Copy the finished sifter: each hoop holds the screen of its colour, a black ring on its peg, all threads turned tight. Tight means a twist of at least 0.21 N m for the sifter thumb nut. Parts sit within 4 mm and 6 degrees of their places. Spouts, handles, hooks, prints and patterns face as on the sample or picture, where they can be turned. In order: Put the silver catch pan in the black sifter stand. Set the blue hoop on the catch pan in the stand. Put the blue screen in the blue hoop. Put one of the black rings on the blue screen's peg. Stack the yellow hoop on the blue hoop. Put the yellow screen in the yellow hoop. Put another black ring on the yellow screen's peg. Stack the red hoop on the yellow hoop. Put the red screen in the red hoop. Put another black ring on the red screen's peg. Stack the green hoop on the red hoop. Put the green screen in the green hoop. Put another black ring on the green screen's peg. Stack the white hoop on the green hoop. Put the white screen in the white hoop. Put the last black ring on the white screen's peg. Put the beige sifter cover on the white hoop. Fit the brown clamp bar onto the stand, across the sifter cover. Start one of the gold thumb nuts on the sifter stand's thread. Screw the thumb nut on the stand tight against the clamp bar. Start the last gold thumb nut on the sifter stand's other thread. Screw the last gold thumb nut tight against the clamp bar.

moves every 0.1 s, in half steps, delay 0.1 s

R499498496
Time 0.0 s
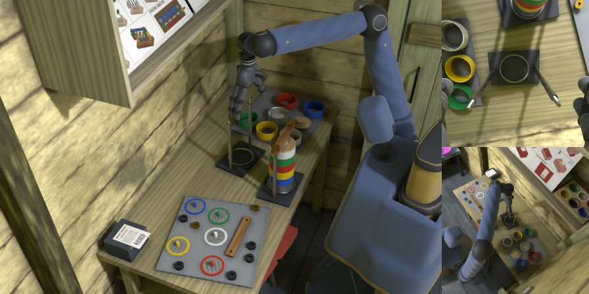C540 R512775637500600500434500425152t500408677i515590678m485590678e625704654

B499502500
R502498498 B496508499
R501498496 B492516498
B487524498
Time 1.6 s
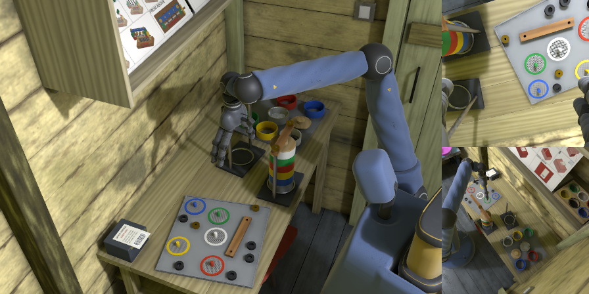C540 R496775568500600500431500428152t500408677i515590678m485590678e610704584

B474550495
B477545496
B480539496
B483533496
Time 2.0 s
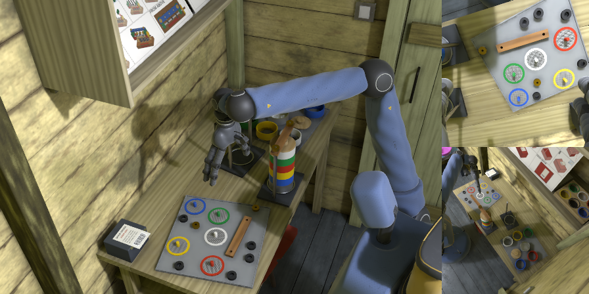C540 R491775547500600500430500429152t500408677i515590678m485590678e604704560

B487525498
B491517499
B495510499
hold
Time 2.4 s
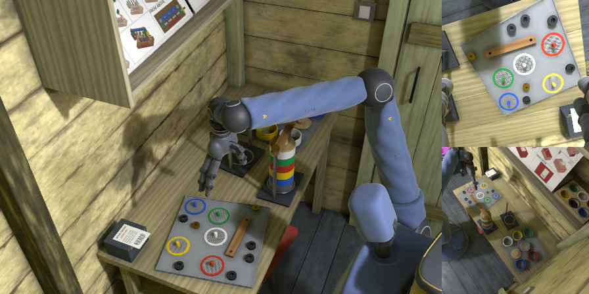C540 R488775537500600500429500429152t500408677i515590678m485590678e601704548

hold
hold
hold
hold
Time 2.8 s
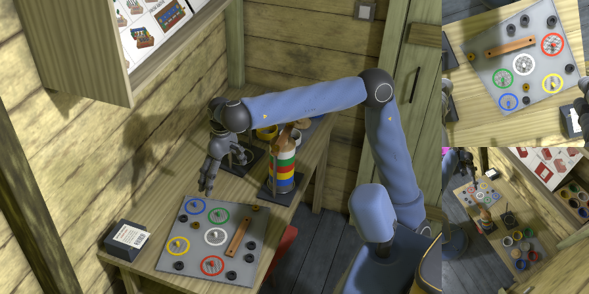C540 R488775537500600499429500430152t500408677i515590678m485590678e601704547

hold
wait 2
R499494496
R499488496e496492501
R501482496e497482505
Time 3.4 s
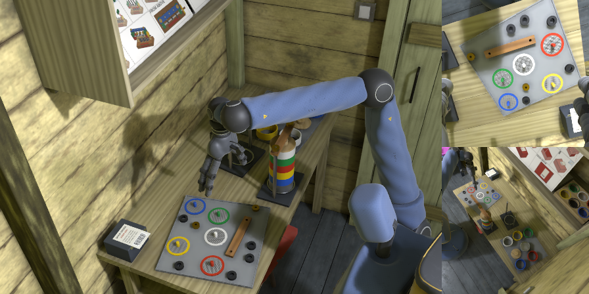C540 R488775537500600499429500429152t500408677i515590678m485590678e601703546

R502476498e497476505
R500470498e496472503
R499460496e496464501
R501454496e498460498
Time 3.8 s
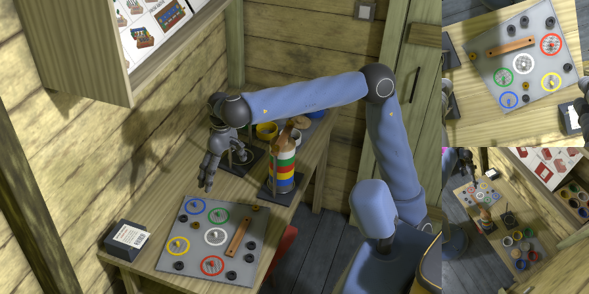C540 R488770537500600500429500430152t500408677i515590678m485590678e601698547

R501450496e498458492
R500450498e498458490
R499454496e497460496
R499460496e496462501
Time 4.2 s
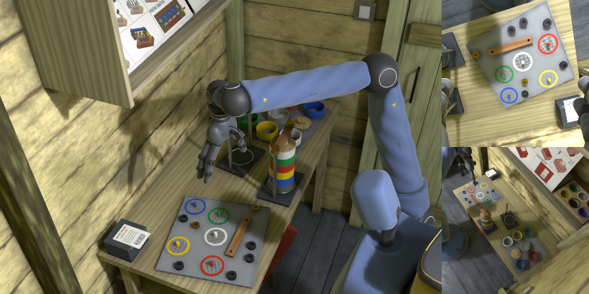C540 R488759537500600499429500430152t500408677i515590678m485590678e601689545

R499460496e496462501
R501458496e496462501
R501458496e498462500
R501460496e496462503
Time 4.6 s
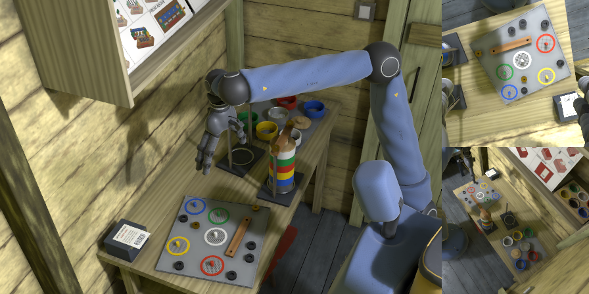C540 R488750537500600499429500430152t500408677i515590678m485590678e601680545

R499458496e496462501
R500460498e496462501
R499460496e496462503
R501458496e498460500
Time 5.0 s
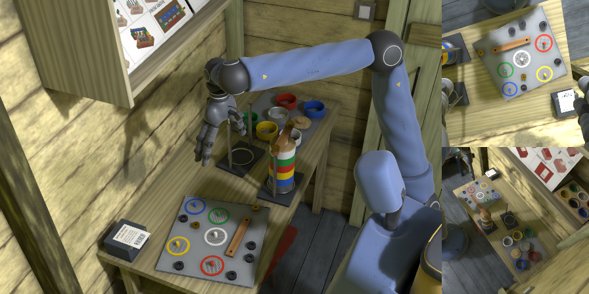C540 R488741537500600500429500430152t500408677i515590678m485590678e601671545

R501458496e498460500
R501460496e496462503
R500460498e495462505
R500458498e496460501
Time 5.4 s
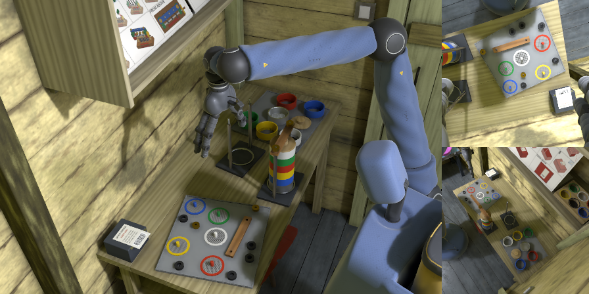C540 R488732537500600500429500430152t500408677i515590678m485590678e601662545

R499458496e496460501
R501456494e496460499
R501458496e496460501
R499456496e496460501
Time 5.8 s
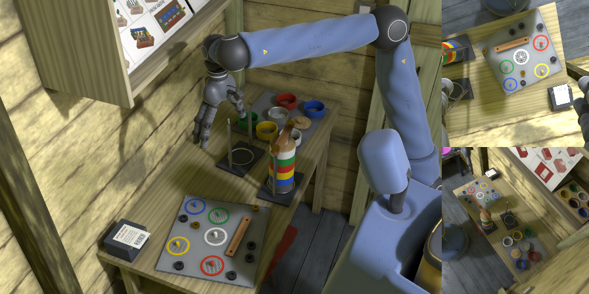C540 R488723537500600500429500430152t500408677i515590678m485590678e601653545

R499456496e496460501
R501460496e496462503
R501460496e496462503
R499458496e496462501
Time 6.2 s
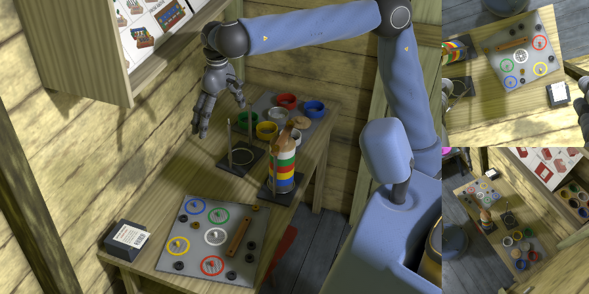C540 R488714537500600500429500430152t500408677i515590678m485590678e601644545

R499458496e496462501
R499458496e498462498
R501460496e496462503
R501460496e497462505
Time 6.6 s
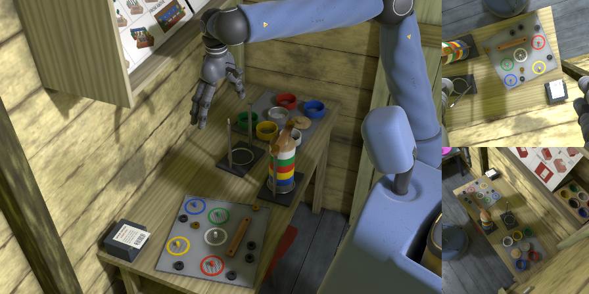C540 R488705537500600499429500430152t500408677i515590678m485590678e601635545

R500460498e496462503
R499458496e496462499
R501458496e496462501
R501460496e497462505
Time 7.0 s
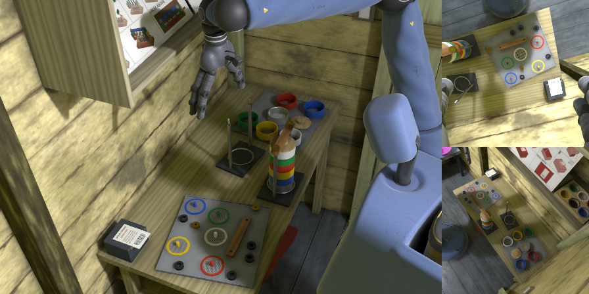C540 R488696537500600499429500430152t500408677i515590678m485590678e601626545

R499466496e496464511
R499474496e495468515
R499480496e496478509
R499486496e496488503
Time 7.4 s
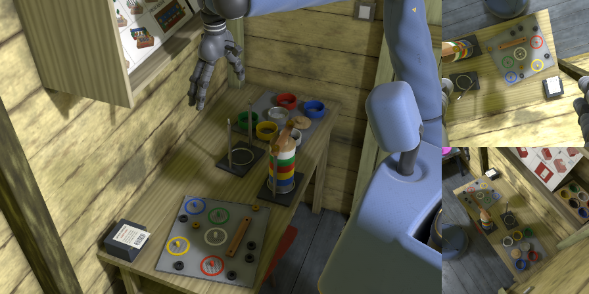C540 R488689537500600500429500429152t500408677i515590678m485590678e601618547

hold
R501496496
hold
hold
R504506509t500505500i500495500m500495500e507500507
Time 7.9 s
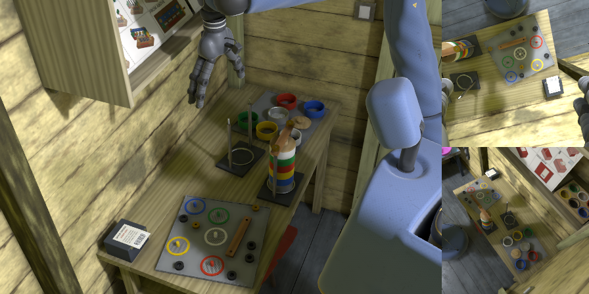C540 R488688537500600500429500430152t500408677i515590678m485590678e601616547

R511518526t500512500i500488500m500488500e520500516
R520530547500498500500i500489500m500489500e525504542
R525542564500496500500t500510499i500490499m500490499
R528550578500494500500t500507499i500490499m500490499
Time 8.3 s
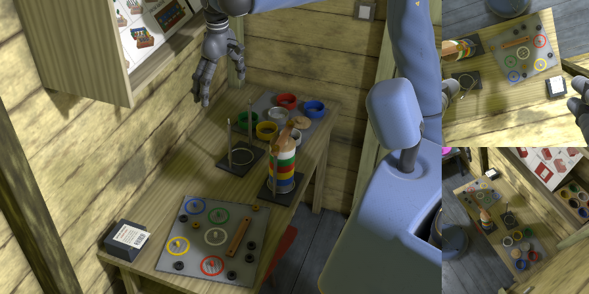C540 R490692543501600500430500429138t500419677i515579679m485579679e605616551

R529554582500492500500t500506500i500489500m500489500
R531554581500490502500t500506500i500489500m500489500
R532554579502490502500t500507500i500495500m500495500
R533554581502490500500t500508500i500496500m500496500
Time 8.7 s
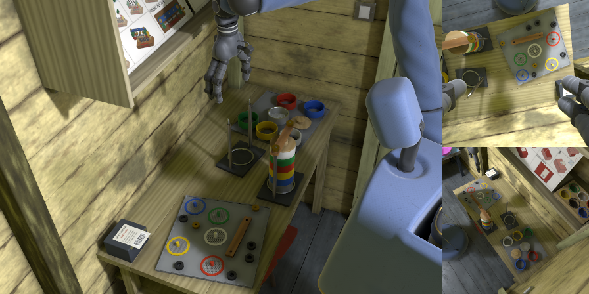C540 R497705562500600499434499425118t500427677i515567678m485567678e612620569

R531556581502488500500t500500501i500498500m500498500
R529554582502488500500t500508501i500489500m500489500
R531554581500488500500t500503500i500499500m500499500
R531554583500488500500i500498500m500498500e523534563
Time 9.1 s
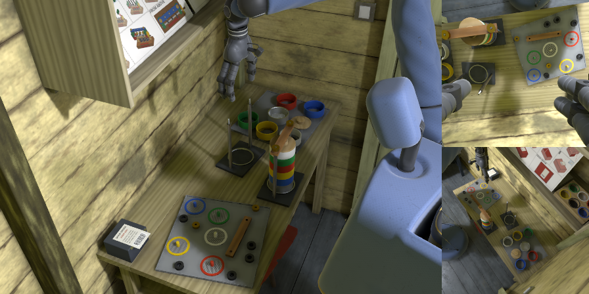C540 R504718581500600499441500419107t500432677i515562678m485562678e618625583

R531554583502488500500i500504500m500504500
R531554581502490500500e519540565
R531554580502488502500e519548574
R531556583502488500500
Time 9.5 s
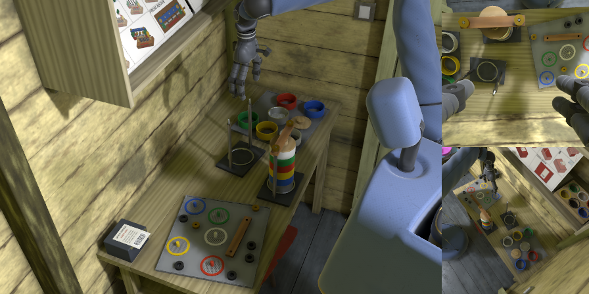C540 R511730601500600499449499414103t500435677i515561678m485561678e623633596

R533554583502488500500i500501500
R531554581502486500500
R531554581502486500500
R531554581502488500500e517550556
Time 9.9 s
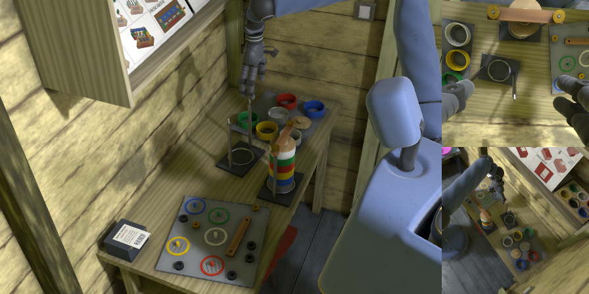C540 R518744620500600499458499409104t500436677i515562678m485562678e628642608

R531554583502488502500e520554557
R532556585502488502500
R531554581502488500500
R530556578502486500500e509548543
